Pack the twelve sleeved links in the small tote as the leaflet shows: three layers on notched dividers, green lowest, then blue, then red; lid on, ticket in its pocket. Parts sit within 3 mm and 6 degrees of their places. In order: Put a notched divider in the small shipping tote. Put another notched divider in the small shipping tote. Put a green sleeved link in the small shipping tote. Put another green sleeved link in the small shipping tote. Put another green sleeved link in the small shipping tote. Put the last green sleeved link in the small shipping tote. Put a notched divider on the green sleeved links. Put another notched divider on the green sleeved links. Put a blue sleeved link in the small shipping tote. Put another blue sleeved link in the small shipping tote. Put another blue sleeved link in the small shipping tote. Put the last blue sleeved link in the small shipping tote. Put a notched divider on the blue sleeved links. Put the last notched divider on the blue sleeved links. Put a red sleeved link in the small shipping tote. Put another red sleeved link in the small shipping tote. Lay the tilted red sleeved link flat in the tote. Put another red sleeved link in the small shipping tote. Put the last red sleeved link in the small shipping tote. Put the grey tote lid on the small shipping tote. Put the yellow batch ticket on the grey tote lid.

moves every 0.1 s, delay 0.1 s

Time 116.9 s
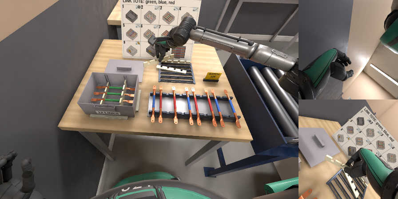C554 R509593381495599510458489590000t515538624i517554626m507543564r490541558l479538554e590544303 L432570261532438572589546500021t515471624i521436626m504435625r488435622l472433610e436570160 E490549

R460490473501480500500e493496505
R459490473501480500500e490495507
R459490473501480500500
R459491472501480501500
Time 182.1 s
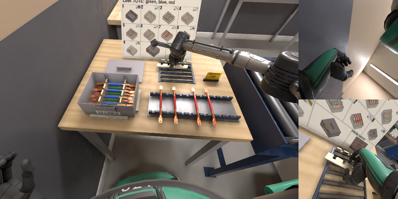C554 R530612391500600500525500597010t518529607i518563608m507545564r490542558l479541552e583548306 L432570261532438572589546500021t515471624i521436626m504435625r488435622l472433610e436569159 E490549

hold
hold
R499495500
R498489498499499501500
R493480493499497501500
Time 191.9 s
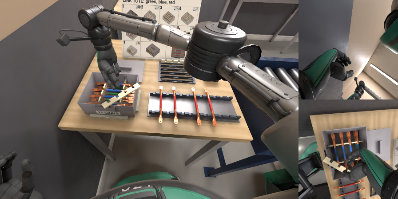C554 R467591334549566443455575549026t515526624i524567625m507567625r490540566l479539559e528537309 L432570261532438572589546500021t515471624i521436626m504435625r488435622l472433610e436569159 E490549

R503505497499500498500
R502503499
hold
hold
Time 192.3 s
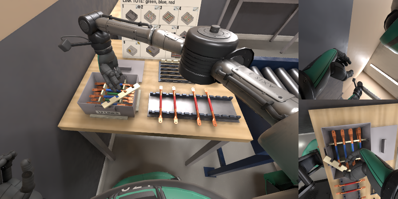C554 R468593333551564442457577547027t515526624i524568625m506568625r490540566l479539559e528538309 L432570261532438572589546500021t515471624i521436626m504435625r488435622l472433610e436569159 E490549

hold
R502503497500500501500
R505506494
R507508493
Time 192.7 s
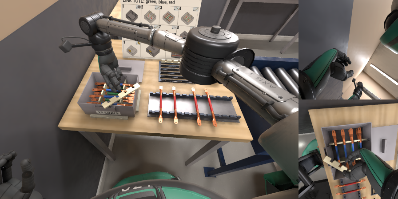C554 R469594332550564442457577547027t515526624i524568625m506568625r490540566l479539559e530539309 L432570261532438572589546500021t515471624i521436626m504435625r488435622l472433610e436569159 E490549

R507508493
R505507494
R503504496
hold
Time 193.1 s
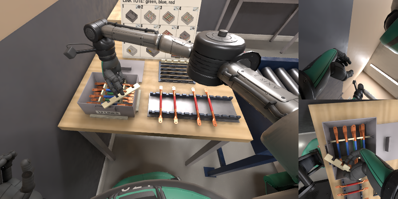C554 R471597329550564442457577547027t515526624i524568625m506568625r490540566l479539559e534541310 L432570261532438572589546500021t515471624i521436626m504435625r488435622l472433610e436569159 E490549

R500500500
R500500500
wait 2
Rt500505500i500495500m500495500
hold
Rt500505500i500495500m500495500
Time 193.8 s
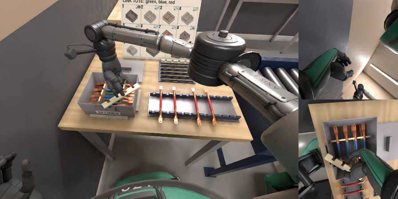C554 R471597329550564442457577547023t515528625i524566625m506566625r490540566l479539559e534541310 L432570261532438572589546500021t515471624i521436626m504435625r488435622l472433610e436569159 E490549

Rt500504500i500495500m500495500
Rt500504500i500495500m500495500
Rt500504500i500495500m500495500
Rt499505500i500494500m500495500
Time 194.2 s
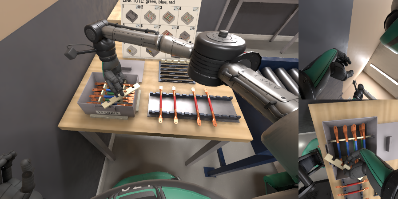C554 R471597329550564442457577547013t516533625i524560626m506560625r490540566l479539559e534541310 L432570261532438572589546500021t515471624i521436626m504435625r488435622l472433610e436569159 E490549

Rt499500500i500494500m500495500
Rm500494500
Rt500505498i499498499m500499499r500500499
Rt501513497i499498499m500498498r500500498l500500499
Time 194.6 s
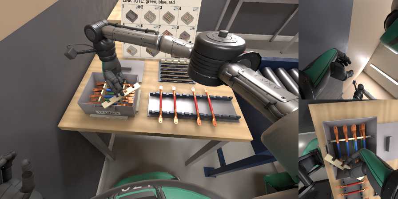C554 R471597329550564442457577547007t515533625i524555626m506555626r490540566l479539559e534541310 L432570261532438572589546500021t515471624i521436626m504435625r488435622l472433610e436569159 E490549

Rt502518495i499496498m500497497r500500497l500500497
R500499500t502517495i499494498m499494497r500500497
R500499500r500500497
R500497500r500500497l501501498
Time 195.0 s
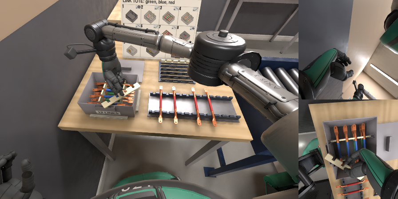C554 R471597329550564442457577547003t515536625i524555625m506555625r490540563l479539557e534540310 L432570261532438572589546500021t515471624i521436626m504435625r488435622l472433610e436570160 E490549

R500495501r500500497l501501498
R500492501r500500497l501501498
R500491500t501513495i498494497r500500497l500500498
R500493499
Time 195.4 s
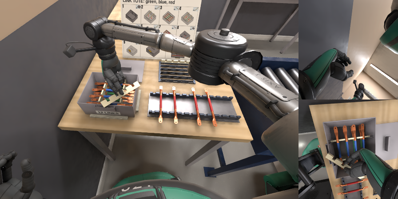C554 R471595329550564442457577547002t515538624i524554625m506554625r490540560l479540555e534540310 L432570261532438572589546500021t515471624i521436626m504435625r488435622l472433610e436569159 E490549

R500496500r500501497l500500498
Re501496500
hold
Ri499494498r499501499l500501499
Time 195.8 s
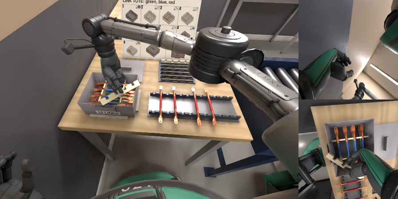C554 R471593329550564442456577547002t515538624i523554625m506554625r490541557l479540552e534539311 L432570261532438572589546500021t515471624i521436626m504435625r488435622l472433610e436569159 E490549

hold
hold
Rr500502499l500501499
hold
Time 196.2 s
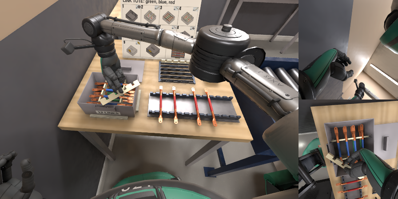C554 R471593329550564442456577547002t515538624i524554625m506554625r490543556l479541552e534538311 L432570261532438572589546500021t515471624i521436626m504435625r488435622l472433610e436569159 E490549

hold
hold
Rl501499501
hold
hold
Rl501499501
hold
Rl501499501
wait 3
R500495500501499501500
R500490500502498502500
R500486501503495505500
R500486501504493508500
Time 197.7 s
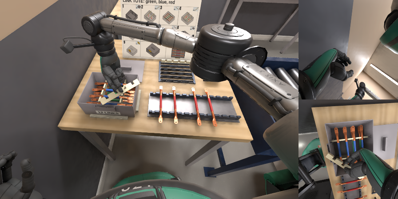C554 R471591329550566444454575548002t515538624i524554625m506554625r490543556l479540552e537537311 L432570261532438572589546500021t515471624i521436626m504435625r488435622l472433610e436569159 E490549

R500487502506491512500
R501490502508490514500
R501493502508489515500
R501494502508488515500
